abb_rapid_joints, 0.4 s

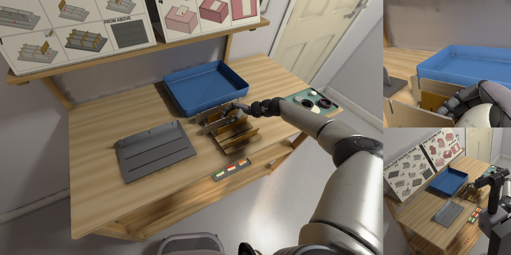R joints 87 53 65 66 -9 -51 -38, 561 -176 57, -28 71 -64, 92 40 4, 16, tips 12 25 105, 17 54 105, 3 53 105, -11 53 102. Torso joints 783. Base. Head -4 53. Camera 124 -7 588, 60 -4 -80, -7 -100 0
MoveAbsJ [87.5,53.4,65.5,66.1,-8.9,-50.6,-37.7], vmax, fine, tool0;
g_MoveTo 16.1;
Set_thumb [12.3,24.8,104.7];
Set_index [17.4,53.8,105.2];
Set_middle [3.2,53.1,105.4];
Set_ring [-10.8,53.4,102.0];
Set_torso [782.8];
Set_base [0.0,0.0,0.0];
Set_head [-3.8,52.7];

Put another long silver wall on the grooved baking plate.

MoveAbsJ [87.4,53.3,65.5,65.8,-8.9,-50.8,-37.7], vmax, fine, tool0;
g_MoveTo 0.0;
Set_thumb [12.3,34.1,104.8];
Set_index [17.4,46.0,105.4];
Set_middle [3.2,43.7,105.6];
Set_ring [-10.8,45.5,102.1];
Set_base [0.1,0.0,0.0];
